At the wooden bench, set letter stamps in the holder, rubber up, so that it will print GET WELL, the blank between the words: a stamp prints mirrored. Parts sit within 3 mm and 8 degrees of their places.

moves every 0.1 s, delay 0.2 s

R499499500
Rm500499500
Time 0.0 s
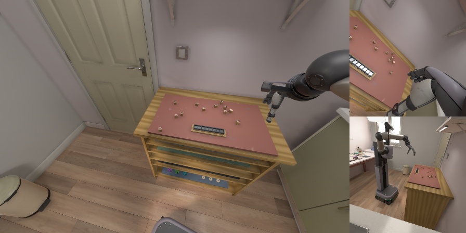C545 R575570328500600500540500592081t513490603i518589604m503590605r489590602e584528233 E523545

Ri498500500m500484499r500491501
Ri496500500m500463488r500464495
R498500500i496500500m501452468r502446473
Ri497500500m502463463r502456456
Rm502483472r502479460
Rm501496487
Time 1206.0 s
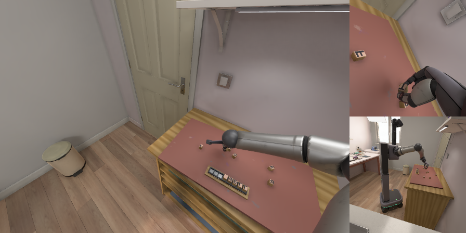C540 R562636348506600498541500591008t513525604i513555605m506537558r492534552e587554276 E500540

R492511494515499534500t500505499i501495499r500501498
R492515495513499530500t500504499i501496499r500501499
R494515496510499523500t500503499i500497499m500500501r500500501
R495513496507500517500t500502499i500498499m500500502
R497508497504500510500r500499502
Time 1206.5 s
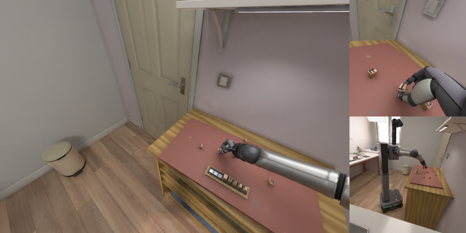C540 R557640346458589518540500592008t513525605i513554605m506537556r492535549e601569258 E500540

R498504498502500505500i500498500m500500502r500500502
Rt500505499i500495499
Rt500507498i501493498m500500499r500500499
hold
Rt501506499i501494499m500500498r500500498
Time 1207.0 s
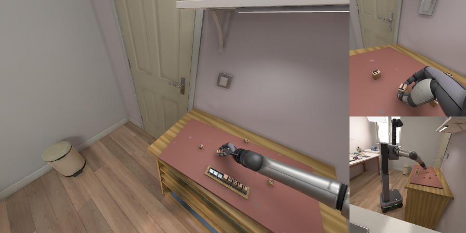C540 R556642345447582523540500592008t513525604i513555605m506536558r492535552e603574255 E500540

R499501500i501494499m500501498
R499505500501500501500t501507499r499501498
R498507500t501506499
R499509500t500504499i500495499
R499508500t500503499i500496499m500499501r500500501
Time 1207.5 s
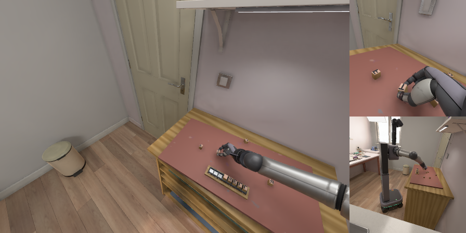C540 R556643345447582523540500592008t513526605i513554605m506537556r492535549e603574255 E500540

R499508500500500501500t500502499i500497499m500499502r500499502
R500507500i500498499r500499503
R501504499t500502500m500500502
R502503498m499500502r500500502
R503501498t500506499i501495499
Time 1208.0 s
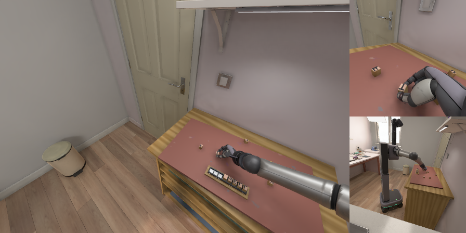C540 R556647346446581523540500592008t513525604i513554605m506536557r491534551e602576256 E500540

R503501499t500507498m500500499r500500499
R501501499t500505498
Rt500503499i500496499
Ri500497499
Rt500506499i500495499
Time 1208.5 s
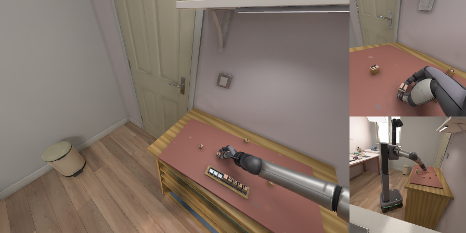C540 R557647345446581523540500592007t513525604i513554605m506537557r491534551e603576256 E500540

Rt501507498i501494498m500500499r500501499
Rt501505499i501495499
Rt500501500i500498500r500500499
Rt500499500i500501500m500500501r500499501
Rt500497500i500502500m500500501
Rt500496500i500504500
Rt500495500i500505500
Rt500488500i500512500m500500502r500500502
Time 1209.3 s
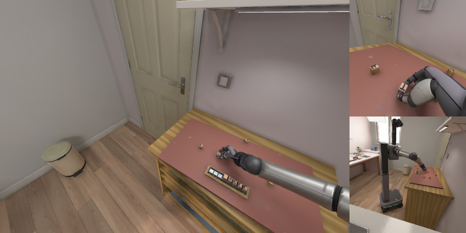C540 R557648345446581523540500592010t513523604i513556605m506536557r491534551e603576255 E500540

R499496500t500483500i500516500m500500504r500500503
R499493500r500500503
R499488500i500508500m500500503r500500502
R499485500500500499500r500500502
R499483500499500497500
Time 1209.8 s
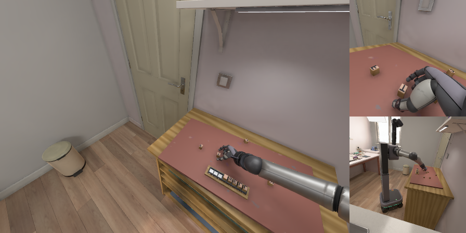C540 R557646345446581523540500592036t513506605i513573605m506536561r491534554e603576255 E500540

R498482500498500494500
R497484500495500488500
R496487501492500482500
R496491502490501476500
R495495502488501473500
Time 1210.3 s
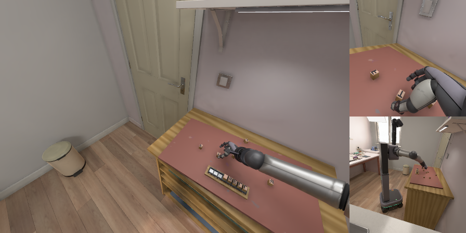C540 R557640345453586521540500592039t513504604i513574605m506536562r491534556e603573254 E500540

R494497502488501473500
R495498502489501474500
R496498501491501478500
R497499500493500483500
R498499500495500490500
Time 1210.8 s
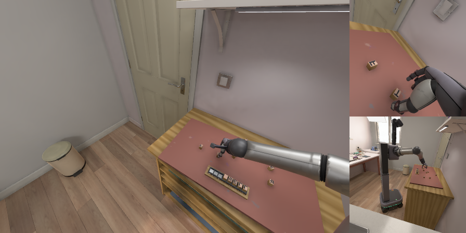C540 R557639345488599505541500591039t513504604i513574605m506536562r491534556e596562267 E500540

R498499500498500495500
R499499500
hold
hold
R499506500500499500500t500509500i500492500
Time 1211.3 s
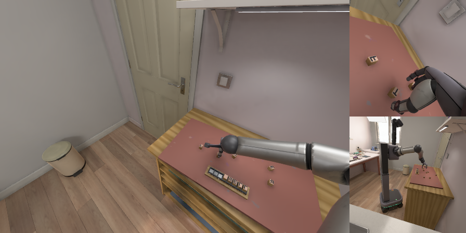C540 R557639346500600500541500591039t513504604i513574605m506536562r491534556e590557274 E500540

R499512500t500512500i500488500
R499517500t500512500i500488500
R499517500500499500500t500510500i500488500
R499514500t500508500i500490500
R499510499t500508500i500495500
R499506499t500503500i500496500
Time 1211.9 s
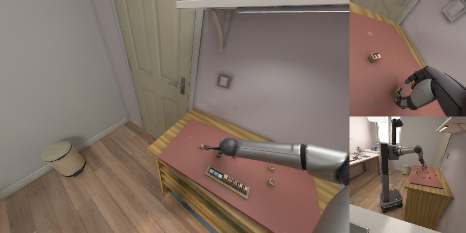C540 R557644346500600500540500592020t513517605i513561605m506536562r491534556e590559275 E500540

Rt500500499
Rt500503499i501493499m499500499r500500499
Rt500502500i500499500m499500500r501500500
Rt500503500i500496499
Rt500507499i500494498m500500498r500500498
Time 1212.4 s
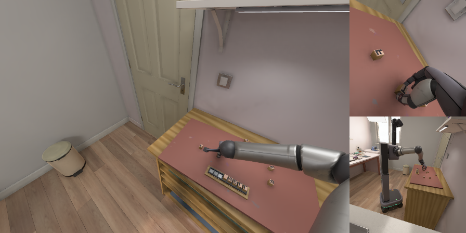C540 R557647346500600500540500592010t513522604i513554605m506536562r491534555e589560277 E500540

Rt500506498
Rt500505499m500500497
R499495500t500504499i500496499m500500497r500500498
R499489500r500500498
R498480496499501500500i501496499r500500498
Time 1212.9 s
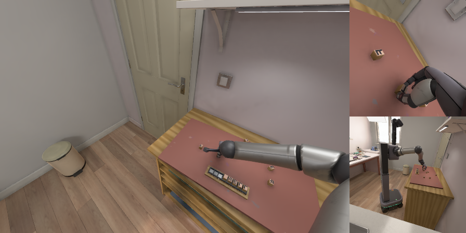C540 R557647346500600500540500592008t513523604i513552605m505536560r491534553e589560277 E500540

R497472490498502499500r500501498
R494470478495504498500
R490473464491506497500
R487482452488509496500
R486492446486510496500
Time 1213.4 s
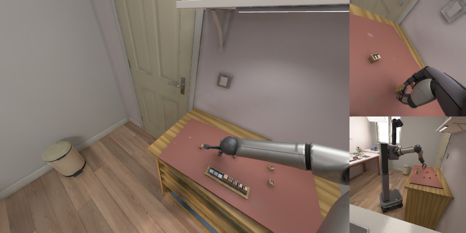C540 R556639343501600498542502591009t513523604i513552605m505536557r491535550e590556273 E500540

R487500448487510496500
R489503456488508497500
R492503469492506497500
R495502483495503498500
hold
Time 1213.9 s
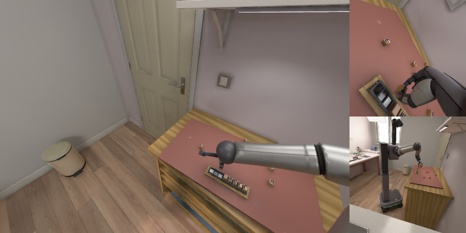C540 R551635322504598481553514583009t513523604i513552605m505536557r491535550e590551271 E500540

Rt501504499i500496499
R499499499
hold
R499500499
R499504499499502500500
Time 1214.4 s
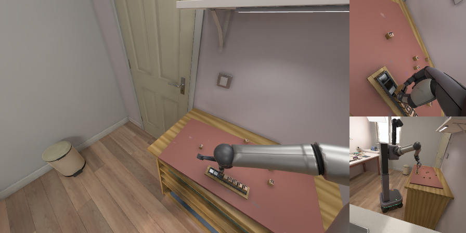C540 R550636318505597476556517581009t513523604i513552605m505536557r491535550e589550271 E500540

R499509499499503499500
R499510499
R499510500i500497499r500500501
R499508499
R499506500
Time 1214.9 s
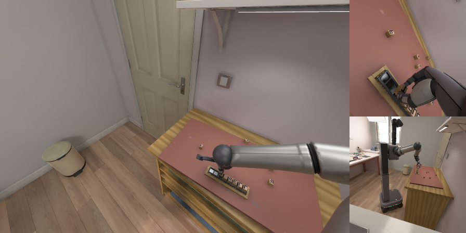C540 R550638318505597475558517580009t513523604i513552605m505536557r491535550e588551273 E500540

R499504501501501501500i500496499
R500502501502501503500t500506499i501494499r500500499
R502502500504502509500m500501499
R504502499505502513500e525518474
R503502498504502513500t500504499i500496499r500500499
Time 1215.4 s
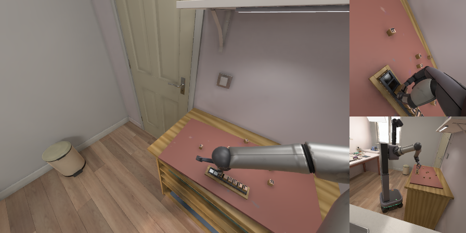C540 R550640318504597476558517579008t513524604i513553605m505536557r491535551e588552274 E500540

R502502498502502510500i500497499
Rt500503499i500498499m500499501r500500501
Rt500502500m500499502r500499502
hold
Rm500500502r500499502
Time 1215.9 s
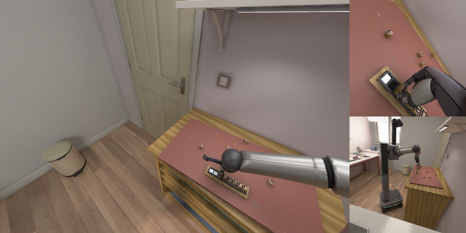C540 R551641318488597480557523579009t513524604i513553605m505537557r491535550e595557266 E500540

Rt501504499i501497499m500500501r500500501
hold
R499500500500500501500t501508498i501494499
R500502500499499502500t501514496i502487496m500500499r500500499
R500503500499499503500t502521492i503479492m500500498r500500498
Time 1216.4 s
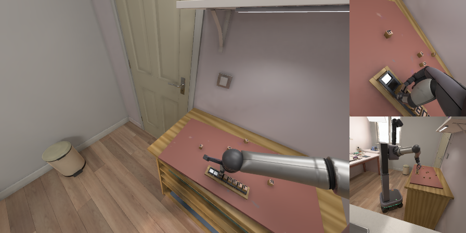C540 R551642318488597480557523579009t513523604i513553605m505536559r491534552e595558266 E500540

R500503500499499502500t502521492m500500497
Rt502520493i503481492r500500498
Rt502519493i503482493m500500497r500500498
Rt502518494i503484494
Rt502516495i503485495r500501498
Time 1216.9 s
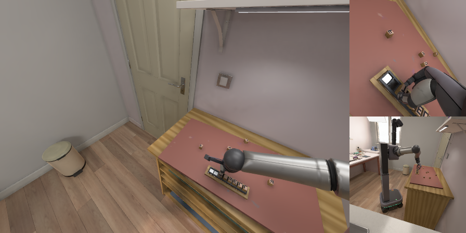C540 R551642318485597479556525579007t513524604i513551605m505536556r491534550e596558265 E500540

Rt501515495i502487495m500501498
Rt501514496i501488496
R499502500500500499500t501513496i501489496r500501499
R499502499502500498500
R498502498504500497500
R498501498505500496500t501515496i502488496
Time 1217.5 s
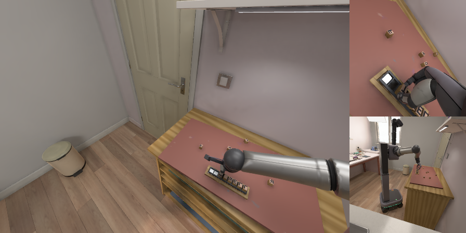C540 R551642318486597479556525579008t513524604i513551605m505537553r491536548e596558265 E500540

R498501498504500497500t502518495i503485495
R498501499503500498500t502519494i503484494
hold
Rt502516495i502485495
Rt501515495i501486495
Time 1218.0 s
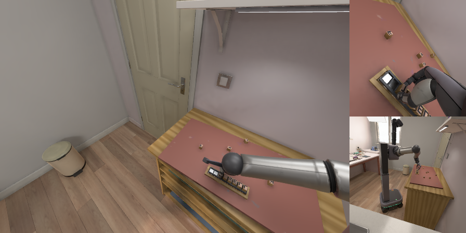C540 R551642318490598485557518580007t513524604i514551605m505537553r491536547e596558266 E500540

Rt501514496i501487496
Rt501513496i501489496
Rt502512497i502490497
R499502499500500499500t502511497i502491497
R499502499502500498500
R498502498505500496500i501491497
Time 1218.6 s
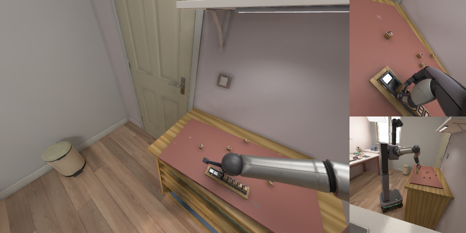C540 R551643318490598485557518580008t513524604i513551605m505537553r491536547e596558266 E500540

R497503497508500494500t501512497i501490497
R497503497509500493500t501514496i501489496
R497503497509500493500t502515496i502488496
R497503497507501495500
R498502498t502516495i502488496
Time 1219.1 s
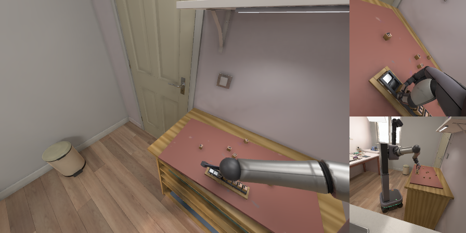C540 R551643317496600493558508581008t513524604i513551605m505537553r491536547e595558267 E500540

R499502499502500498500i502487496
hold
Rt502515496
Rt502514496i502487496
Rt502513496i502488496
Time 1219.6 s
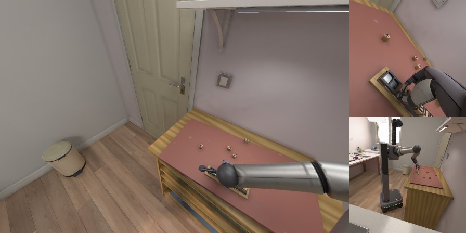C540 R551643317501600500558500581007t513525604i513552605m505537553r491536547e594558269 E500540

R499502500t501509497i501491497
Rt500503499i500497499
R499501500t500499500i500501500
Rt500498500i500502500
R499500499t500497500i500503500
Rt500497500i500504500
hold
Rt500499500i500503500m500499504r500499504
R499499500m500498506
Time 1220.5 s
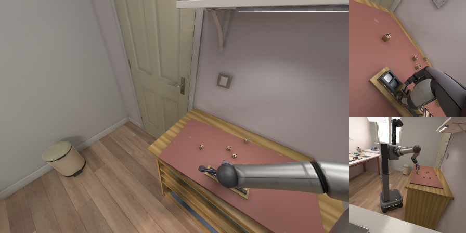C540 R550643317501600500558500581014t513521604i513556605m505537553r491536547e593558269 E500540

Rm500499507r500499504
Rm500500505r500499504
Rm500501503r500499504
Rm500500502
Rm500500502r500500502
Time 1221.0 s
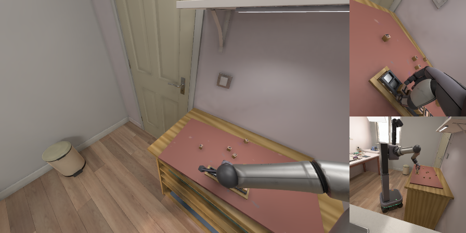C540 R550643317501600500558500581015t513520604i513558605m505536560r492534553e593558269 E500540

hold
Rm500501501
Rt500492500i500508500
Rt500484500i500516500
hold
Rt500490500
R499498500
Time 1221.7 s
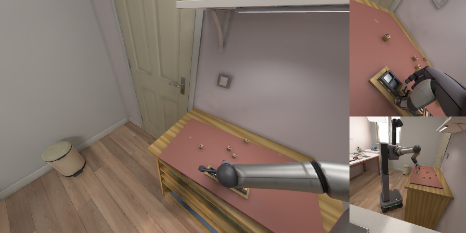C540 R550643317501600500558500581030t513510604i513569606m505537562r491534555e593558269 E500540

R499494499
R501489500500501500500
R504485500500502500500
R513482502500505500500
R527482503500509500500
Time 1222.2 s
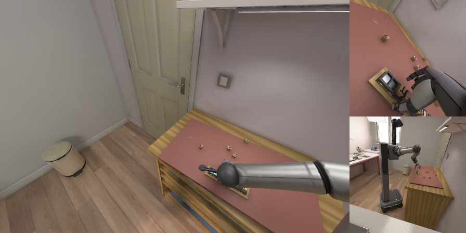C540 R551641317501600500559500581039t513504604i513574605m505537562r491534555e594557268 E500540

R543485506500515500500
R558491507500520500500e522524460
R569496509500523500500e520532461
R577499510500526500500e517536464
R581501510500527500500
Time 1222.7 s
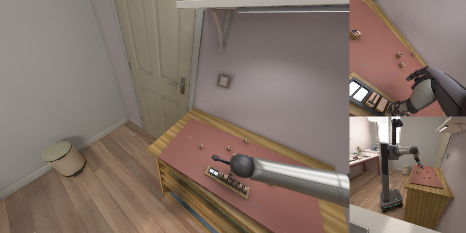C540 R567635319500600500573500569039t513504604i513574605m505537562r491534555e600560257 E500540

R582503510500528500500
R579505510500527499500
R573507509500525499500
R563507508501521499500
R549506506501517499500
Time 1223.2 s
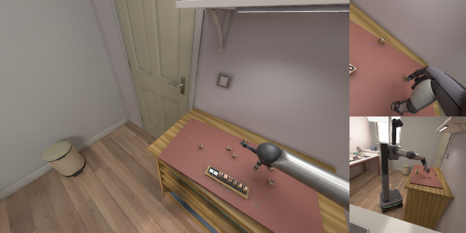C540 R600636323499600499593501536039t513504604i513574605m505537562r491534555e604572246 E500540

R533504505501511499500
R517502503500506499500
hold
hold
hold
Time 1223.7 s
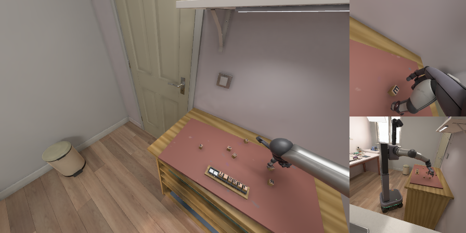C540 R617639325499600500598501517039t513504604i513574605m505537562r491534555e603568250 E500540

hold
R500505501t500509500i500492500
R500511502t500513500i500488500
R500516502500499500500t500513500i500488500
R499517502t500511500i500488500
R499514501t500508500
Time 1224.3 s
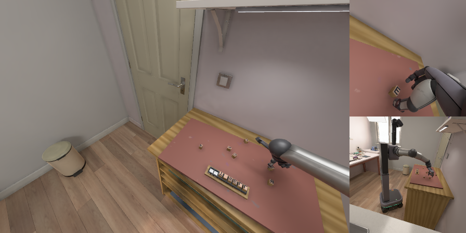C540 R618641326500600500599500517026t513512604i513566605m505537562r491534555e603567252 E500540

R499511500t500508500
Rt500502500i500496500
Rt500503500
Rt500502499i500496499
Rt500502500i500499500
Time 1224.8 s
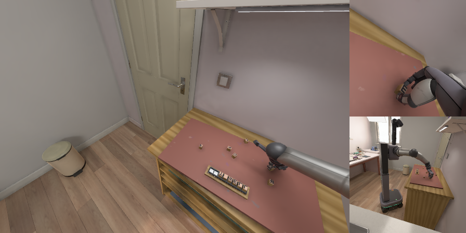C540 R618646326500600500598500518011t513523604i513555605m505537562r491534555e602567255 E500540

Rt500503499i500496499
Rt501506498i501493498m500500497r500500497
hold
Rt500506499i501493498
R499496500m500500497r500500498
R499491500r500500498
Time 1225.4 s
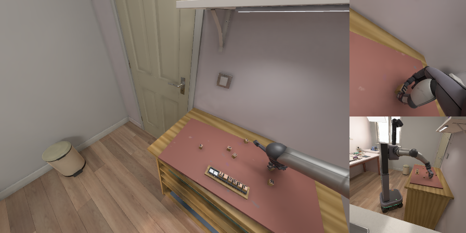C540 R617646326500600500598500518008t513524604i513553605m506537560r491534553e602567255 E500540

R495484499500499500500m500500497r500500498
R489477499500497500500
R477473498498493501500m500500497r500501498e505505484
R462472497497488502500e504503486
R446476496495483502500e502499492
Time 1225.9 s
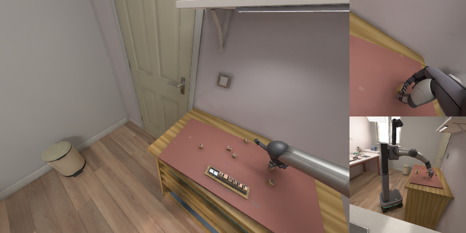C540 R616642326500600500598500519008t513524604i513552605m506537557r492534551e602567252 E500540

R432483495494478502500
R422490494493475502500
R416495494492473502500
R413499494491473502500
R413501494491473502500e475469540
